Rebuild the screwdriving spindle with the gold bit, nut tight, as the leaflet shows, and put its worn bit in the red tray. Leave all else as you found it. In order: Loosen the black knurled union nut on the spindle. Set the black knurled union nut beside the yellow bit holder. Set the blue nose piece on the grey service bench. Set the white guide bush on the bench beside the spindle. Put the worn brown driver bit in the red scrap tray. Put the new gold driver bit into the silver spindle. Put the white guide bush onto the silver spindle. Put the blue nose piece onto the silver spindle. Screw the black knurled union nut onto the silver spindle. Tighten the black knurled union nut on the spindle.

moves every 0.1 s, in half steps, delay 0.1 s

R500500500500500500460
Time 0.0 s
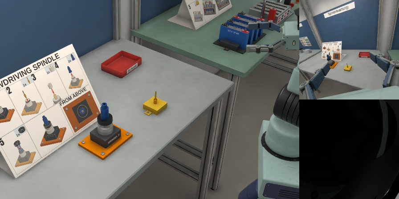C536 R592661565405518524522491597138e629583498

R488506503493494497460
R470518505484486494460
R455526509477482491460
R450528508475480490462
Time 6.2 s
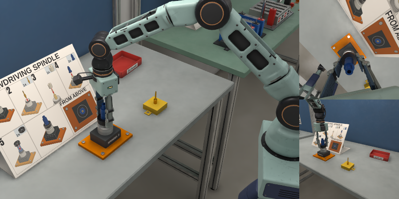C536 R470716520500600500436500577051e548611506

R500498498500392500500
R500498498498390500500
R498498499498390500500
R498498499498392500500e508512533
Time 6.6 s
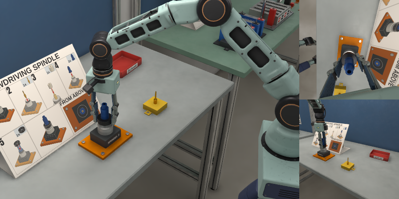C536 R470716520500600500400500504050e550613511

R498498499498394500500
R498496499498392500500
R498496499500390500500
R498496499500392500500e507518529
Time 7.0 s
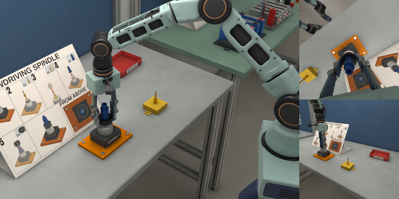C536 R470716520500600500429500429050e551615517

R497496497500392500500
R497496497500392500500
R497494497498392500500
R497494497498392500500e506520527
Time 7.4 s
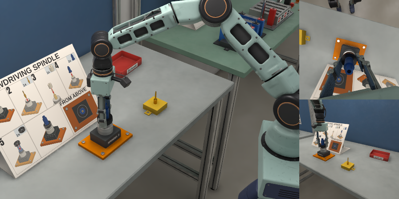C536 R470716520501600500504500400050e553619523

R497494497499390502500
R497494497499392502500
R497494497498390500500e506522525
R497494495498390500500
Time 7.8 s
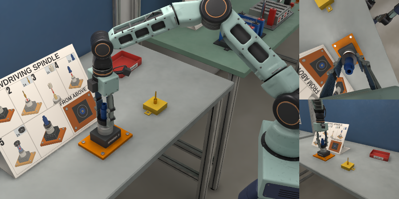C536 R470716520500600501577500436050e554623528

R497492495498390500500
R497492495498390500500e507522521
R497492495498392500500e503524520
R499492494498392500500e502522518
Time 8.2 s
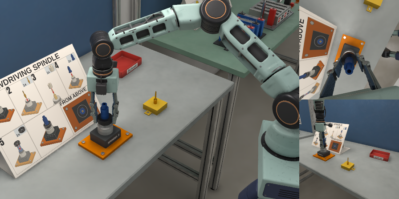C536 R470716520500600501599500515050e554628533

R499492494498394500500e502522516
R499492494498420500500
R499492494498462500500
hold
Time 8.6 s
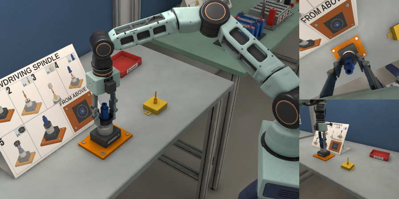C536 R470716520500600501575499566050e555632535

hold
R499492494498500500511
hold
hold
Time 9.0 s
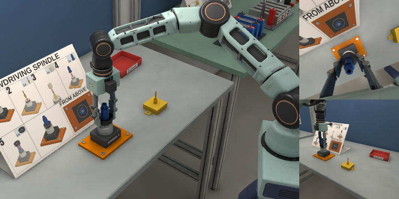C536 R470716520500600500574500567056e555632535

hold
R500500502500508500500
R500502502500546500500
R502500500500586498500
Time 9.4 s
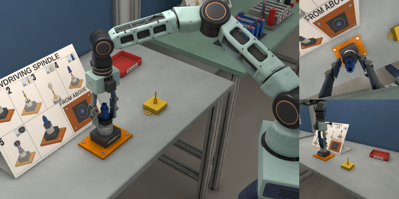C536 R470715520500600500583500555062e555630535

R500500498500604498500e496482484
R500500500500606500500
R500500502500610500500
R500500500500610500500e498482482
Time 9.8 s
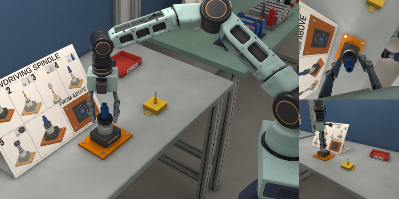C536 R470715520500600500597500477062e554625531

R498500499500608500500
R500500500500608498500
R500498502500608500500
R500498500500608500500e498482482
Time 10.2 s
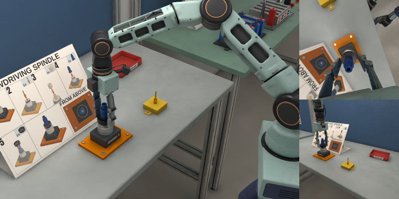C536 R470715520500600500548500412062e553621526

R500500500500608500500
R500500502500610500500
R500500500500610500500
R500498500500608500500e495486479
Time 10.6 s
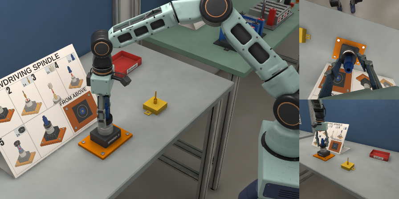C536 R470715520500600500467500406062e552617520

R500500500500606500500
R500500502500608500500
R500500500500608500500
R500500500500608500500
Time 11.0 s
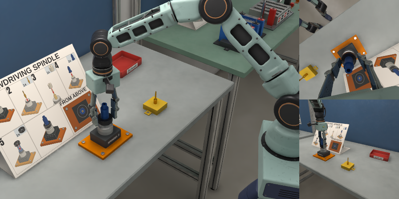C536 R470715520500600500408500460062e551614515

R500498500500608500500e495490479
R500498500500610500500
R500500502500610500500
R500500500500610500500
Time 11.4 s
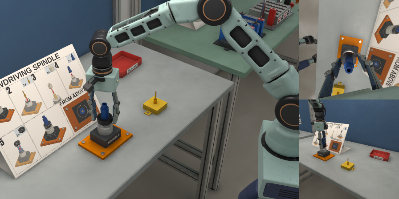C536 R470715520500600500409500541062e549612509

R500500500500606500500
R500500500500596500500e495496481
R500500500500560500500
hold
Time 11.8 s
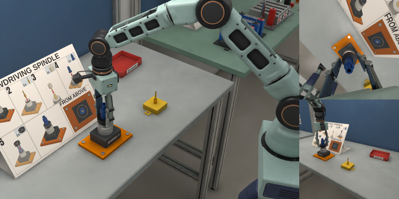C536 R470715520500600500454500589062e548611505

hold
hold
R500500500500500500460
R500500500500500500460
R500500500500500500460
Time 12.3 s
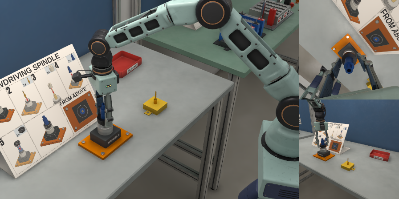C536 R470715520500600500455500589055e548611504

R500500500500500500460
R500500500500500500490
R500500500500500500490
R500500500500476500490
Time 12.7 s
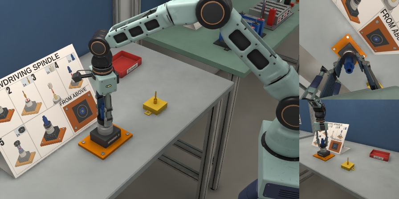C536 R470715520500600500455500589050e548611504

R500500500500434500500
R500500500500404500500
R500500502500392500500
R500500502500390502500e510508533
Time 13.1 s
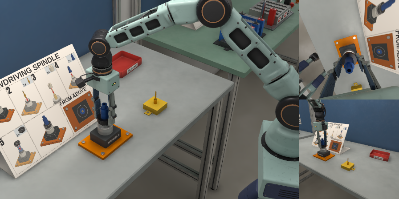C536 R470715519500600500411500545050e549611508

R499500502500390502500
R499500502500392500500
R499500502500392500500
R497502503498390500500e508516533
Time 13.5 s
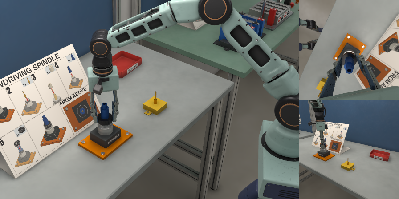C536 R470715520500600500407501464050e551614514

R497502503498392500500
R497502503498390500500
R497502503499392502500e507516529
R496502501499392502500
